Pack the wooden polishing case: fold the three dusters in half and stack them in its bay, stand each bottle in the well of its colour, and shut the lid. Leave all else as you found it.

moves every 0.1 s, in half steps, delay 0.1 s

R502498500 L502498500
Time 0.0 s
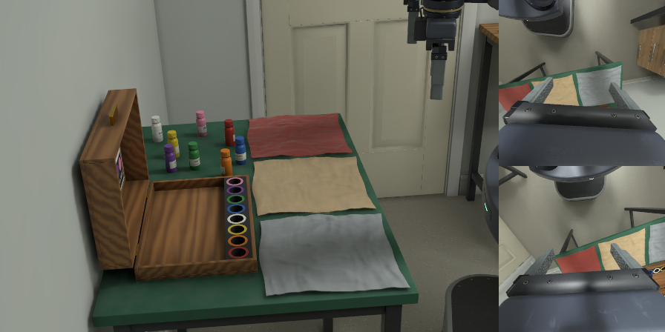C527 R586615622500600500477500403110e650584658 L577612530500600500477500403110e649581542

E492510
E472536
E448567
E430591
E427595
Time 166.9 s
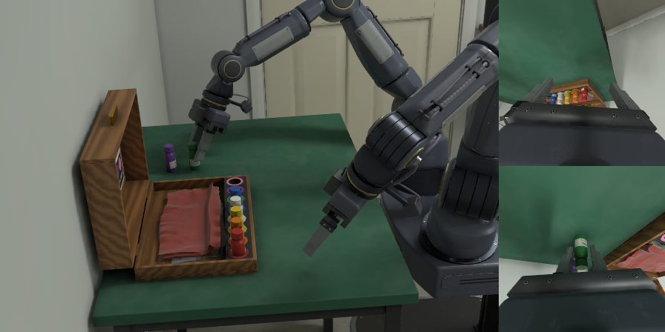C527 R454678605459588475552500415028e545598647 L521662489454585525452500412110e607581516

R500498502500500500496
hold
R502498500500500500496
hold
hold
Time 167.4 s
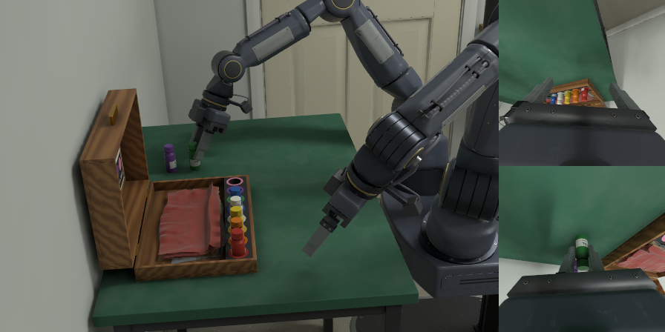C527 R454679605459588475552500415025e545598647 L521662489454585525452500412110e607581516

hold
R502484500
R502466500
R502450500
R504442498500498500500
R515444487500492500500
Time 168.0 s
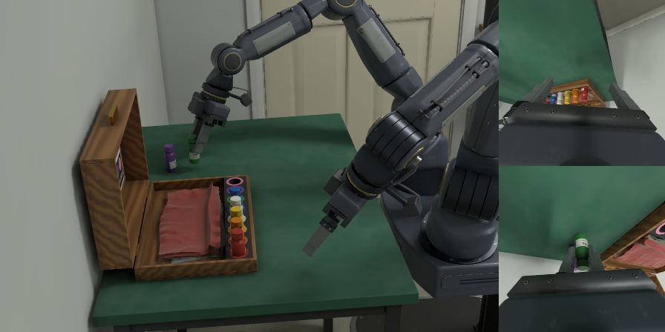C527 R454672605459588475552500415025e547596647 L521662489454585525452500412110e607581516

R529450473500486500500
R544464458500478500500
R553480444500472500500
R551492434500470500500e506498504
R545498428500470500500
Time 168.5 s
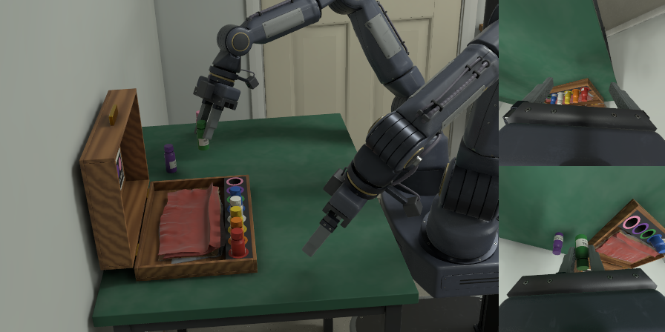C527 R463661596464588469565500424025e553593648 L521662489454585525452500412110e607581516

R542500426500470500500
R540500422498470500500
R536502424498472500500
R534502422500472500500
R532502423500474500500
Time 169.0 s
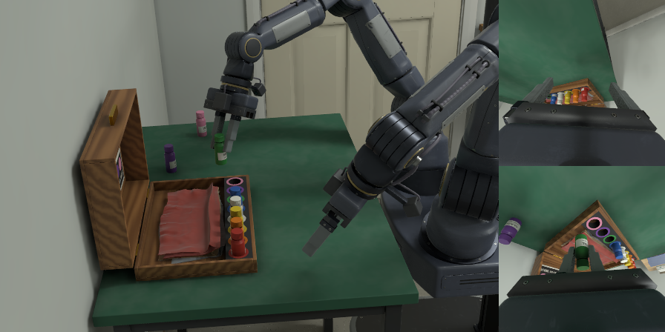C527 R473662575474588460584500445025e550594645 L521662489454585525452500412110e607581516

R532502421500474500500
R523506433500480500500
R517512443498488500500
R510520460498494500500
R505526478
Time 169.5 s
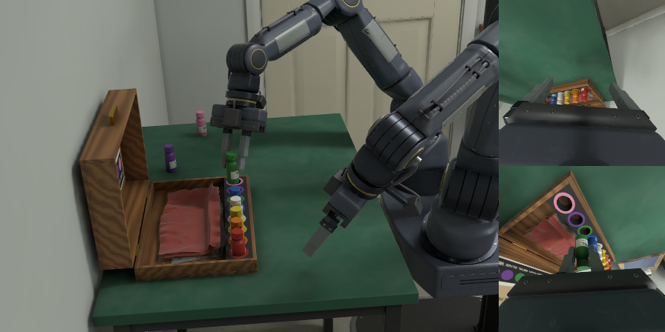C527 R480664555483588455593500463025e544597637 L521662489454585525452500412110e607581516

R502526492
R502522498
R500510500
hold
hold
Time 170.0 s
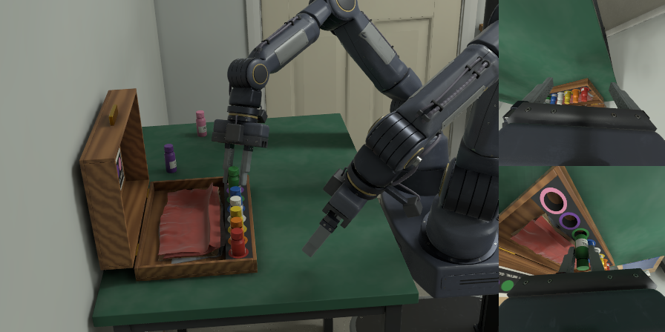C527 R481670552483588455593500464025e542599635 L521662489454585525452500412110e607581516

hold
R502500504
R504502506
R504504504
R502506504
R502508504
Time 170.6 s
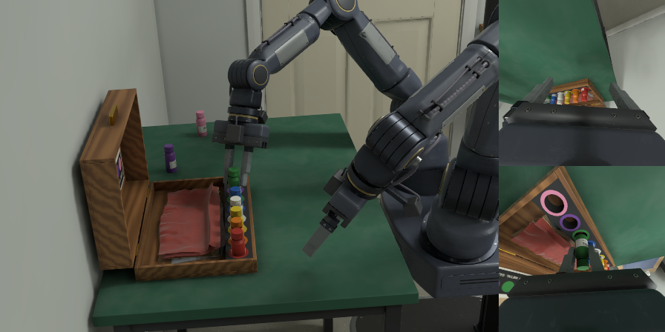C527 R481671553483588455593500464025e542599635 L521662489454585525452500412110e607581516

R502508502
R502506500
R502504500
R502502502
hold
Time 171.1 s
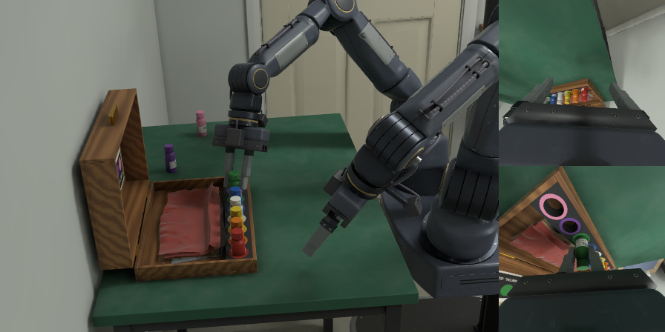C527 R481673553483588455593500464025e541599635 L521662489454585525452500412110e607581516

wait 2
R502500500
R502504500
R502508500
R500510502
R502510502
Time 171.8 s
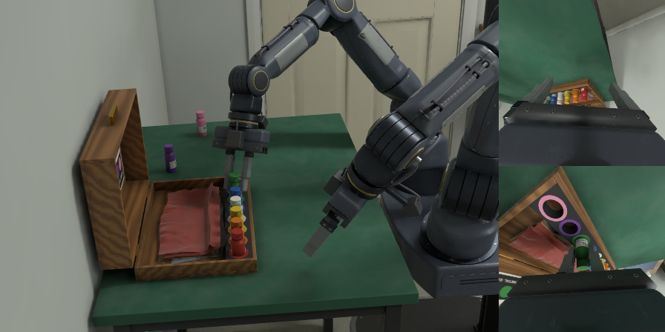C527 R481674553483588455593500464025e541599635 L521662489454585525452500412110e607581516

R502508502
R502506502
R502506502
hold
hold
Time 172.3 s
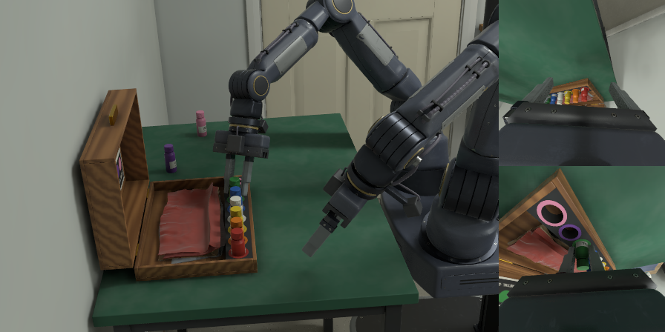C527 R481677553483588455593500464025e540600635 L521662489454585525452500412110e607581516

hold
R500498500500500500512
hold
R502498500
hold
hold
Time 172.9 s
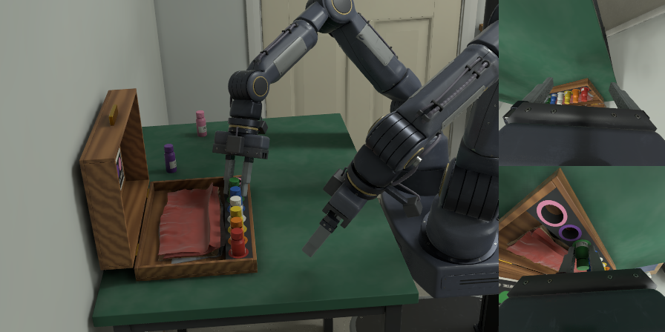C527 R481677553483588455593500464027e540600635 L521662489454585525452500412110e607581516

R502498502
hold
hold
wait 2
R504484502
R506470504500500500503
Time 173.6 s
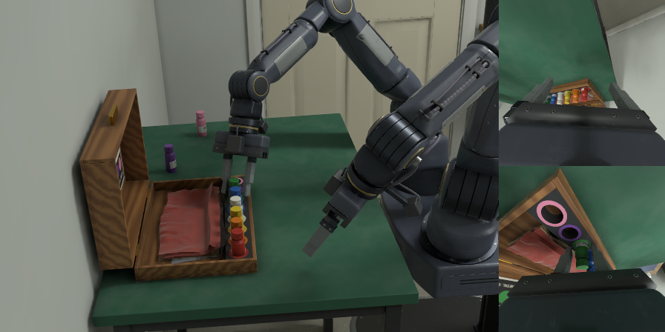C527 R481676553483588455593499464037e540600635 L521662489454585525452500412110e607581516

R506456508
R503454516500502500504
R492458538500508500500
R481470557500516500500
R471482571500524500500
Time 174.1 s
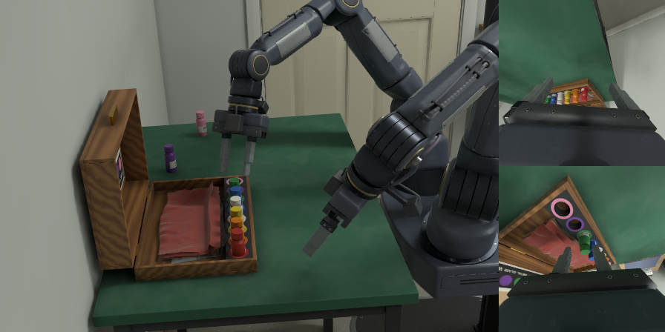C527 R480666559481588456592500460041e545597638 L521662489454585525452500412110e607581516

R464488574500530500500
R460492574500532500500
R460492572500532500503
R459494570500532500500
R455494568502532502500
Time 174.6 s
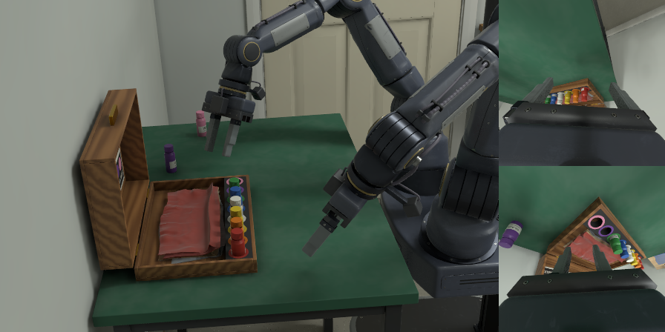C527 R469663579470588463577499436041e550594644 L521662489454585525452500412110e607581516

R453496562502532502500
R451498558500534500500
R441500551500532500500
R432502549500532500500
R428506545500532500500
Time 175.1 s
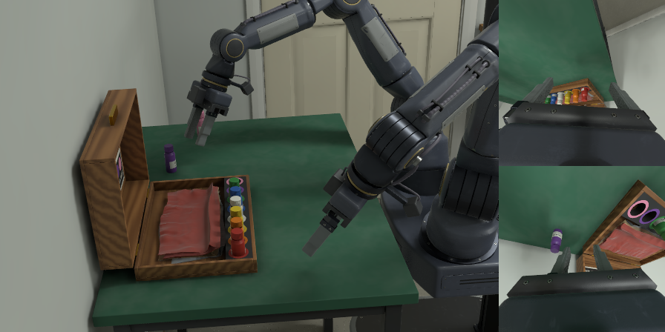C527 R454663595460588474553500415044e548595643 L521662489454585525452500412110e607581516

R428508541500530502500
R442516531500522502500
R465524518500514500500
R485532511
R496536504
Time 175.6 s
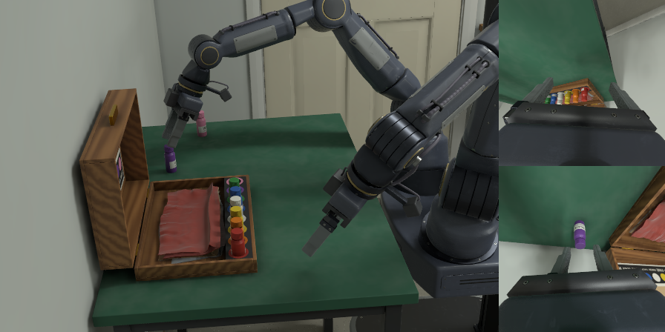C527 R439668603456588483535499406044e539602639 L521662489454585525452500412110e607581516

R500538502
R502536502
R502530502
R502522502
R502512500
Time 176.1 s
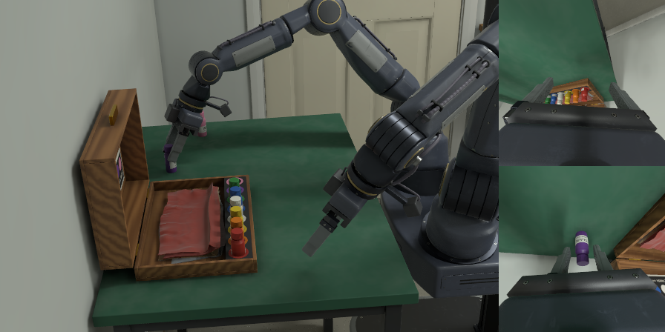C527 R439677603455588483535499406044e536604639 L521662489454585525452500412110e607581516

hold
hold
R502498500
R502498500500500500496
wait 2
R502498502500500502496
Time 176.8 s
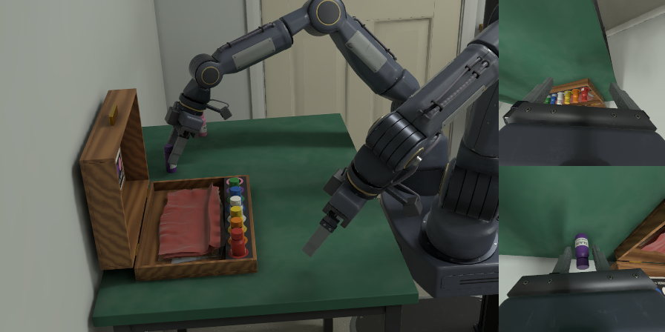C527 R439679603455588483535499406040e536604639 L521662489454585525452500412110e607581516

hold
R502498500500500500496
hold
R502498500500500500496
hold
